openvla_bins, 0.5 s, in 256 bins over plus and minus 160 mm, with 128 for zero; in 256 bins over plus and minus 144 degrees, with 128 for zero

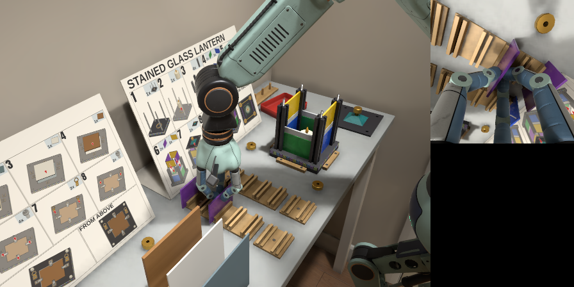R 11 109 800, 4 81 58, -80 -33 51, 0, tips 0 -10 146, 7 4 145, -5 4 146. Base. Camera 1396, -3 -81 -58

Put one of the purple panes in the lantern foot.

132 106 118 128 126 127 0 128 128 128 128 128 128 127 128 128 128 128 128
